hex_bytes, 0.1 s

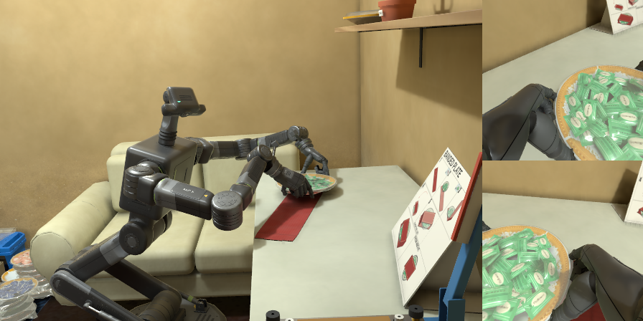R 175 576 1665, 21 88 42, 89 1 -46, 64, tips 13 -9 122, 15 97 126, 6 43 75, -10 40 66, -21 39 60. L 265 576 1847, -20 88 -43, -90 1 44, 67, tips 12 11 122, 16 -100 125, 6 -44 74, -10 -40 67, -21 -39 59. Base. Camera 603, -2 25 97, 100 7 0

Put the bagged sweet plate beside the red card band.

7EC8048168008008005CA8008008008008008008008008008008008008008008007EF7FF81A80080080074F800800800800800800800800800800800800800800800800800800
